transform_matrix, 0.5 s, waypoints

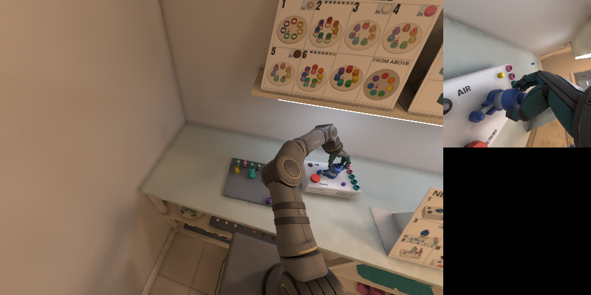R 562 -184 125, -30 -16 -94, 39 -92 3, 39, tips 7 15 104, 21 66 105, 5 67 105. Base. Head 17 49. Camera 15 182 734, 63 19 -75, 29 -96 0
matrix: 0.869 0.395 -0.299 0.562 0.362 -0.918 -0.160 -0.184 -0.338 0.030 -0.941 0.125; gripper: 0.039; thumb: 0.007 0.015 0.104; index: 0.021 0.066 0.105; middle: 0.005 0.067 0.105
base: 0.000 0.000 0.000
head: 0.299 0.849

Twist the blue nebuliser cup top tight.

matrix: 0.867 0.395 -0.303 0.556 0.366 -0.918 -0.151 -0.183 -0.338 0.020 -0.941 0.164; gripper: 0.059; thumb: 0.012 0.005 0.104; index: 0.020 0.076 0.105; middle: 0.005 0.075 0.105
